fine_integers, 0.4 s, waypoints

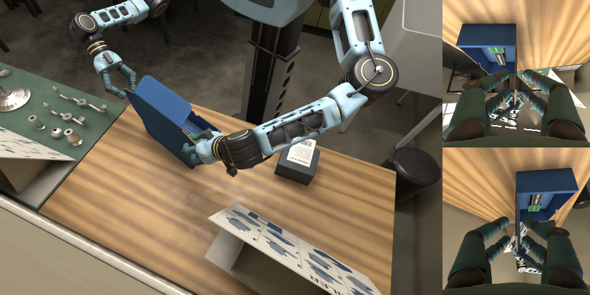R 525 -158 191, 6 72 -69, -100 6 -2, 20, tips 19 -19 131, 19 18 131, -19 18 131, -19 -18 131. L 524 166 190, 2 -72 -69, 100 2 1, 20, tips 19 19 131, 19 -18 130, -19 -18 130, -19 18 131. Base. Camera 757 475 776, -40 -36 -84, -67 74 0
52457,-15802,19116,-16897,17779,6995,2011,1892,-1872,13132,1857,1759,13075,-1857,1811,13082,-1857,-1798,13084,52388,16579,18956,17308,17484,-7264,2036,1863,1881,13082,1857,-1775,13035,-1857,-1783,13035,-1857,1768,13064,0,0,0

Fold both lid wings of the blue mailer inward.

52461,-15436,18791,-16881,17784,6969,1398,1892,-1299,13142,1857,1361,13121,-1857,1386,13101,-1857,-1373,13103,52429,16277,18648,17309,17482,-7240,1530,1863,1399,13093,1857,-1458,13058,-1857,-1459,13058,-1857,1476,13084,20,-23,0
